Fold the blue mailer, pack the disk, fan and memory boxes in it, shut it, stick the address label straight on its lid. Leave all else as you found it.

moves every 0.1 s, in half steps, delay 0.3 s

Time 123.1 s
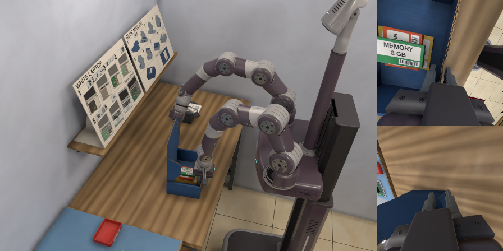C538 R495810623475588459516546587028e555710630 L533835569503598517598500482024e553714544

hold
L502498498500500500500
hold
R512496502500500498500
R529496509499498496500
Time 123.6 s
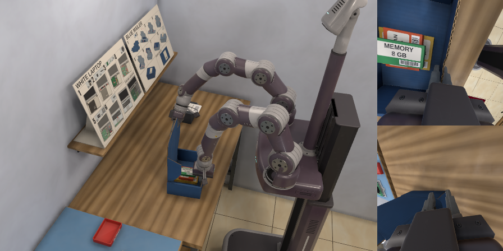C538 R495810623475588459516546587028e555710630 L533835569503599517598500481007e553714544

R541498509499496496500 L502502498
R546500502499498496500 L502510498
R546500492 L502514498
R541500485500500502500
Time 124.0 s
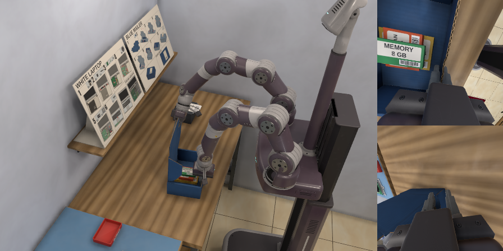C538 R499810624477588458516546587028e556708631 L533835569503598517598500481007e553714544

R535500476499502504500
R528498466499504506500
R521496459500504510500
R514498456500504512500
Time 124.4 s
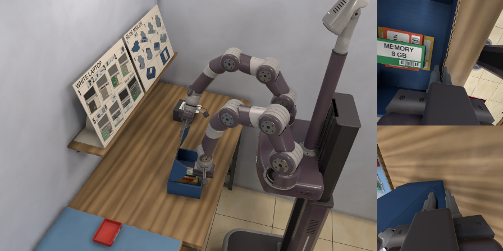C538 R508810622477588458516546587028e559705631 L533835569503598517598501481007e552714544

R504498454501508516500
R496496455504512523500e523496463
R489496457506512523500
R480498462507510519500
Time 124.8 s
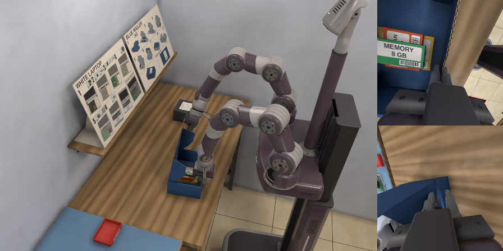C538 R512810614467585460516547587028e564702627 L533835569503598517598500481007e553714544

R472498465506504513500
R468498472505500507500
R471498481504500501500
R470496487503498496500
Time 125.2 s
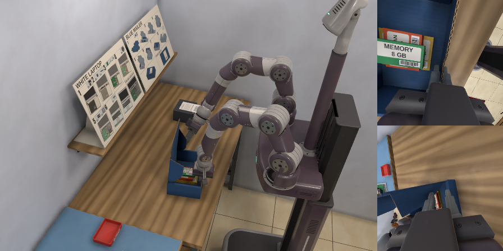C538 R508810607451581468517545588027e569702619 L532835569503598517598500483007e552714544

R490498496
R523498510496498497500
R541498523493496493500
R541498534494492487500
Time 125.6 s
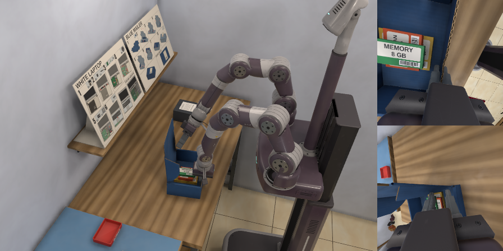C538 R503810603452582470516543589028e566703615 L532835569503599517598500483007e552714544

R533498542501486482500
R530496548510480479500 L505514497
R534492549521474483500
R538488547530468489500
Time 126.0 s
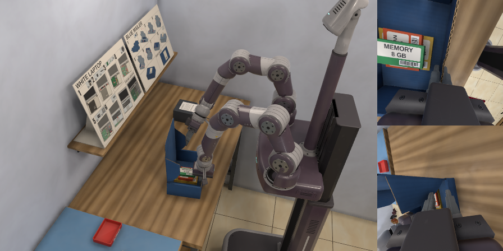C538 R511810609459584465515544588028e567701620 L532835569503598517598500483007e552714544

R539484545536464494500
R538482547539462497500
R528486535531470497500
R513494517
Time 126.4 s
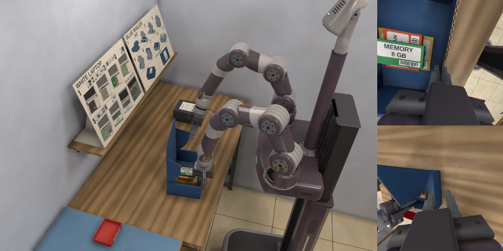C538 R519808620475593473500528596028e565695624 L532835569503598517598500483007e552714544

hold
hold
hold
hold
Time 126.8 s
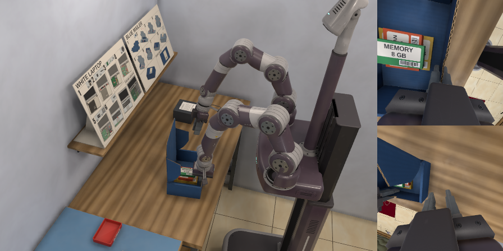C538 R523806626479597485484511598028e568690624 L532835569503598517598500483007e552714544

R500498500
R499500506504498501500
R500502520512496502500
R499504540522494504500
R494504560531490509500
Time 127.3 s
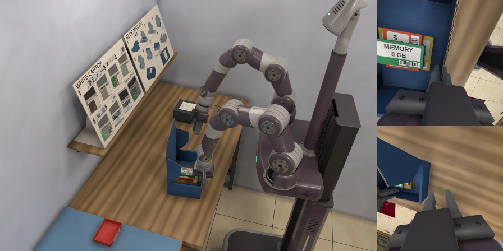C538 R523806626480597486484511598028e568690624 L532835569503599517598500483007e552714544

R484500568538486517500
R469490570540480525500
R455480557539474533500e522514500
R444470539533470540500
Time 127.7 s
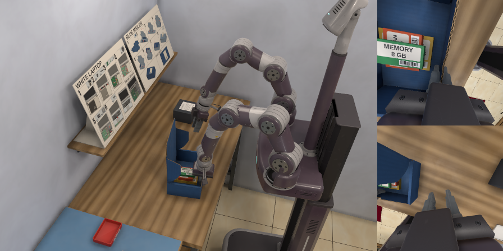C538 R523807635476597499479496598028e567690624 L532835569503599517598500483007e552714544

R438462507523464545500
R443460480513462543500
R453460455503460541500
R466464441496460536500
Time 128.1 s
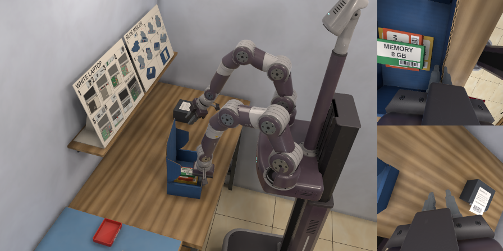C538 R513803647452586518466463587028e571692625 L532835569503599517598500483007e552714544

R481472438491466527500
R491480446491472519500
R498488463494482511500
R501494482497492506500
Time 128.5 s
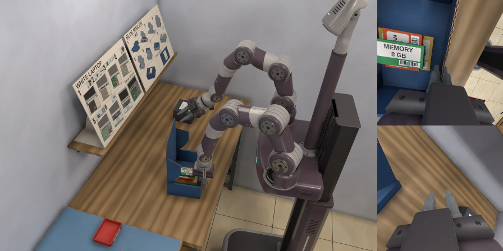C538 R503795640426567503456448574028e572693627 L532835569503599517598500483007e552714544

R501498494498496502500
hold
hold
R498478487503476496532
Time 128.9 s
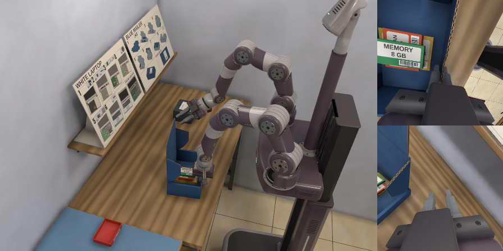C538 R502792632421560490451447570028e572693627 L532836569503599517598500483007e552714544

R496460479508450491500
R498454479510440488500
R500454480509442485500
R500456476503446482500
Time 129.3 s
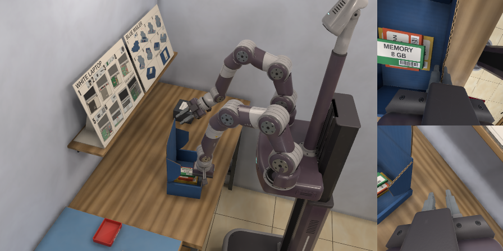C538 R502790631422561484446448565042e572692628 L532836569503599517598500483007e552714544

R500460476498452477500
R501464474493464470500
R501466470489474461500
R500468465484486454500
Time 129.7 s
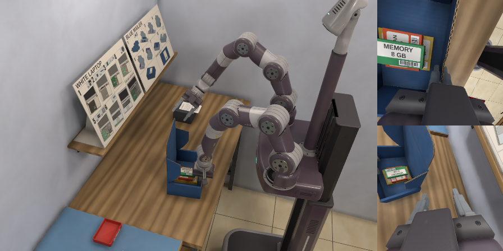C538 R501780626442570458418452533060e572685631 L532836569503599517598500483007e552714544

R497474461482494450500
R495484450486496463500
R492492440494498479500
R492498432497500491500
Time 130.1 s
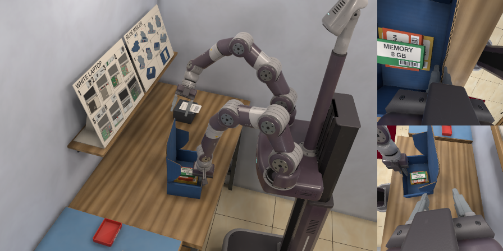C538 R501773620473577442404480518060e566686631 L532836569503599517598500483007e552714544

R490502429
R488506429
R489508427
R488508429
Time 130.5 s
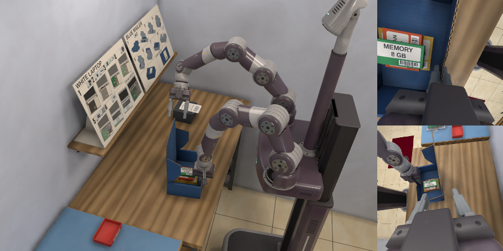C538 R500771608489577437401500517060e561690626 L532836569503599517598500483007e552714544

R489508433
R495506459
hold
R500498500
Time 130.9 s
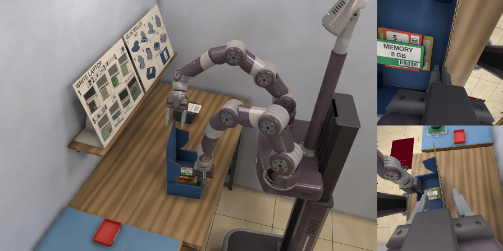C538 R497773592489577437401500517060e559690618 L532836568503599517598500483007e552714544

R500498500
hold
hold
R500498498500500500460
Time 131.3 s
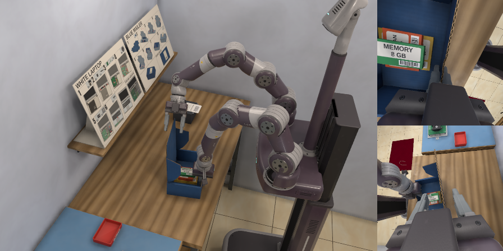C538 R496774587489577437401500517060e558690615 L532836568503599517598500482007e552714544

R500498498500500500460
R500498500500500500460
R502498500500500500480
R502500498
hold
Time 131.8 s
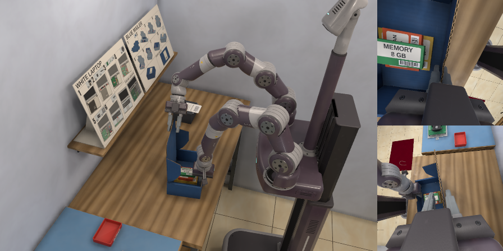C538 R496774587489577437401500517019e558690615 L532836568503599517598500483007e552714544

R503500496502500513500
R509500495505500531500
R517502495507500544500
R517502495508500548500
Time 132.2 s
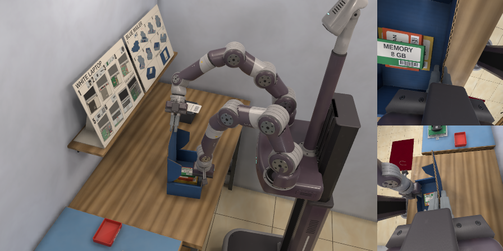C538 R496774587488577437401499517008e558690615 L532836568503599517598500483007e552714544

R517504495510500548500
R515508495510500548500
R513510494508500546500
R511512496508500548500
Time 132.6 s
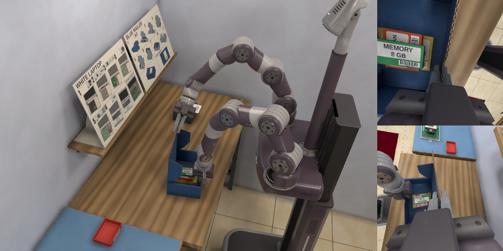C538 R499774586464572440407466516010e566683614 L532836569503599517598500483007e552714544

R507514495508500548500
R505516495510502548500
R503516496509502550500
R501514496507500550500
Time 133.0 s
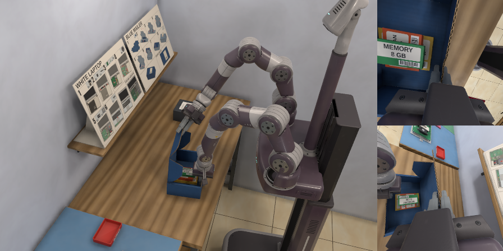C538 R502775586440558444425435513009e573683613 L532836569503599517598500483007e552714544

R498516498507500550500
R496516497507500550500
R494516499507500550500
R492516499507500550500
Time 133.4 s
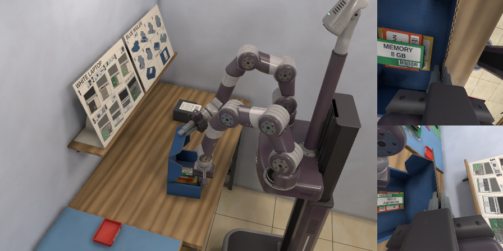C538 R504778586423536448454412507009e572691613 L532836569503599517598500483007e552714544

R490518498507500550500
R490516500507500550500
R488516500507500550500
R486516500506500548500
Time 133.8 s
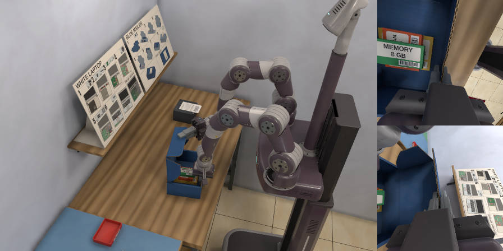C538 R502782586414509450489401501008e566707614 L532836568502599517598501483007e552714544

R486516500507500544500
R488514500506500538500
R498504498501500518500
R513492496497500485500
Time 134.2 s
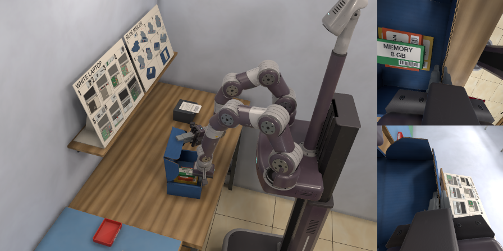C538 R499786586416481449525403495008e561727614 L532836568502599517598501483007e552714544

R519484495492498462500
R521482494492498456500
R519482495492500456500
R517482495492500456500
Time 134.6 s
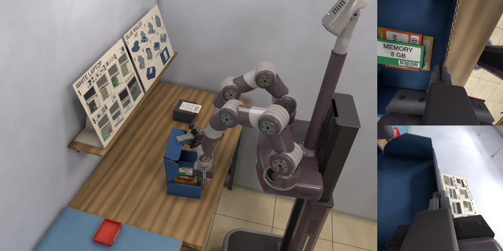C538 R500786586416479450527404495008e560733614 L532836568503599517598500483007e552714544

R511486496492498464500
R505492495
hold
hold
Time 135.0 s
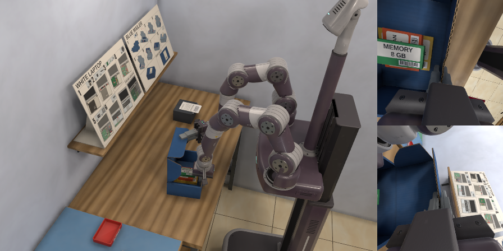C538 R504782586413505450494400500008e565714613 L532836568503599517598500483007e552714544

R500498498500500500500 L500500498500500500500
hold
hold
hold
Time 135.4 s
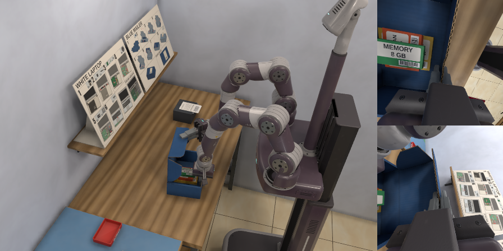C538 R505782586414508450490401502008e566710613 L532836568503599517598500483007e552714544

L502498498
hold
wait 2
R502498498500500500540 L502498500500500500540
R502500498500500500540 L502498500500500500540
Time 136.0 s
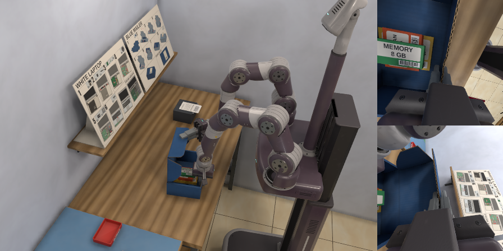C538 R505782585414508450490401502008e567710613 L532836568503599517598500483007e552714544

R502500498500500500523 L502498500500500500531
L500500500
hold
hold
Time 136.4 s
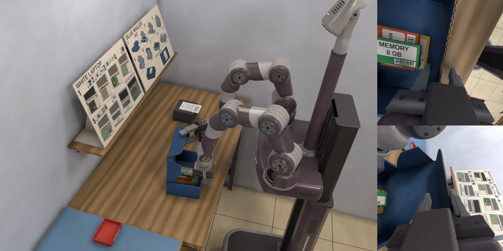C538 R505782585414508450490401502051e566710613 L532835568503599517599500483047e552714544

hold
R518494513499500496500
R544486536498500489500
R560480553498498486500 L502482498500502500500
R561480555499498484500 L504456499
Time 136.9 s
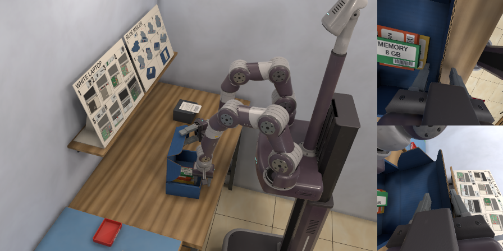C538 R505782585414508450490401502051e566710613 L532836568503599517599500483052e552714544

R548490559503496484500 L504436499
R528506562508490487500 L502428498500498500500
R504524570514482488500 L498422498
R483542576522476488500 L497420493500500502500
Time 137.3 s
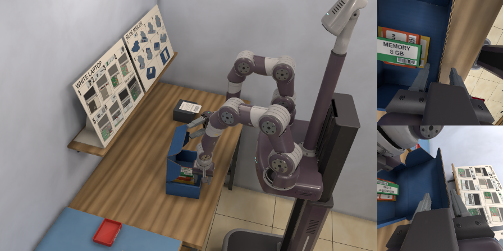C538 R516779596415517449479402503051e574701622 L532831568503598517598500482052e553710543

R474552579526474488500 L492414486499500508500
R473552574528474489500 L488410476498498514500
R469556562528468489500 L487404469497498518500
R462558540528464489500 L487404467497500518500
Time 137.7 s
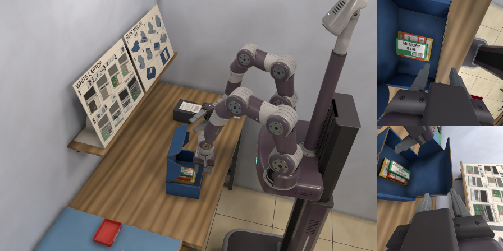C538 R517784611425530442470405489051e577701635 L532814568501598517598502483052e558696540

R454564520526458488500 L483408471497500518500
R448568505526450488500 L480414476497500518500
R448568495526450488500 L473428493495498515500
R447566491524450488500 L463442516496498513500
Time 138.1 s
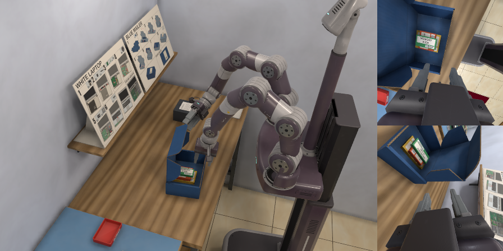C538 R510797625443548433469413463051e570709643 L529793562489598516598514483052e570680532

R457560480520460491500 L453458538496498513500
R469558466513472494500 L446472553496498513500
R482550454509484497500 L447478560496498511500
R491542446 L446480562498498512500
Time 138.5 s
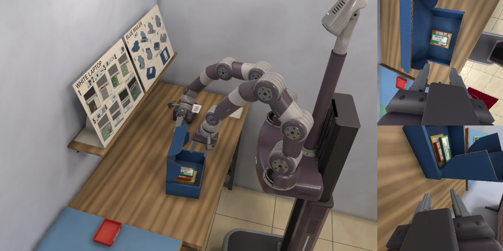C538 R498812625476565428481424437051e555726643 L523777561477596514595525484052e578673528

R496538440 L446480562498500512500
R498534445 L446482562498500512500
R505526460 L447482560498498512500
R514510478 L452484554498498512500
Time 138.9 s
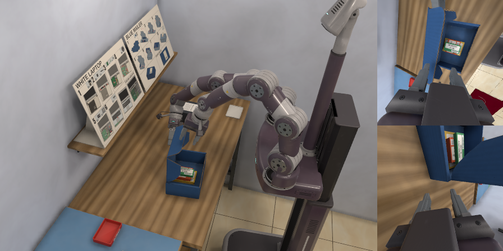C538 R493824617488571431488430430051e549738637 L510772574468594510593533485052e573675535

R516500491 L467488539
R513498494 L482490523499500506500
L492494509
L498498502
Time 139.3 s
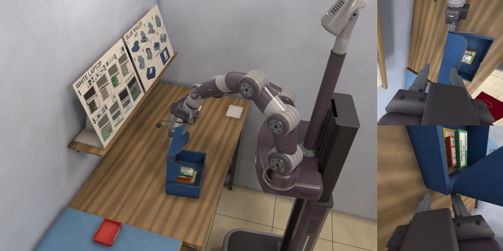C538 R494830609488571431488430430051e548741632 L499769587461592507590540485052e567681543

L500498498502500500500
L500498498
hold
L509512495
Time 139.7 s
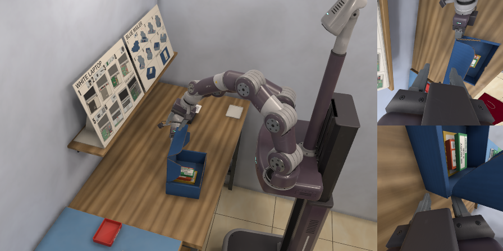C538 R495830608488571431488430430050e548740632 L496767591459591506589542484052e566683546

L520530491
L530538491
L536534490500500498500
L540532491
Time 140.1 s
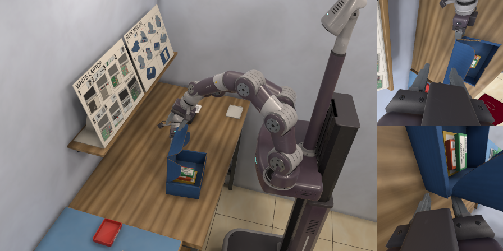C538 R495830608488571431488430430051e548740632 L496769591459591507589542485052e566683546

L542532491499500496500
L540532491499500494500
L538534490499500494500
L536536492499500494500
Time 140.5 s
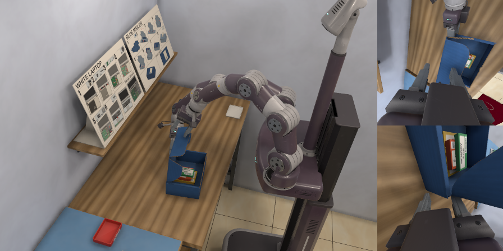C538 R495830608488571431488429430051e548740632 L503777589459591507590541485052e568683546

L534538492497500493500
L532540493
L530542493499502496500
L528542493
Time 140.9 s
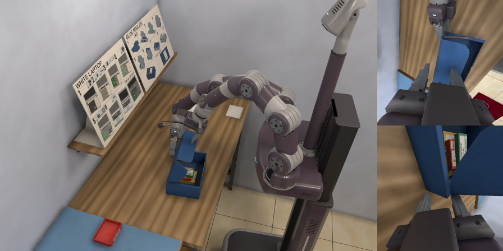C538 R495830608488571431488429430051e548740632 L512784588463593507592537485051e569684547

L526544492
L526550492500500500500
L526558492500498500500
L517552497501498506500
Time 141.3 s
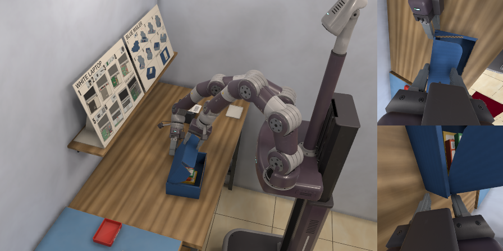C538 R495830608488571431488430430051e548740632 L517793587466594506592535484054e569687548

L515548495502500511500
L515544495502500511500
L513540496502500511500
L511538496
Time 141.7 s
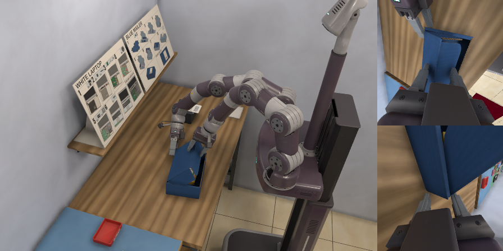C538 R495830608488571431488430430051e548740632 L522803586463593506591538484052e571694550

L511532496500500498500
L511526496497500483500
L511520496495500469500
L509514497497498473500
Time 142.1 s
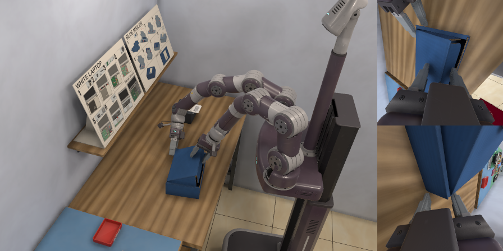C538 R495830608488571431488430430050e548740632 L525812586456590508588544484053e575704549

L504506499498498487500
hold
hold
L502498498500500498504
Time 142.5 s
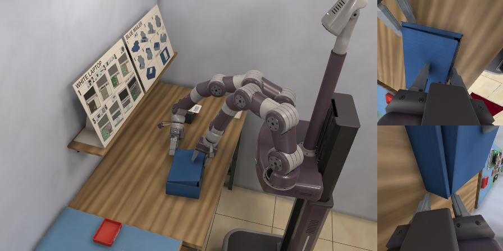C538 R495830608488571431488430430051e548740632 L527817585472596505594529484052e567702555

L502502498498500487500
L503508496496500479500
R500500498 L503512496496500475500
L505512497497500473500
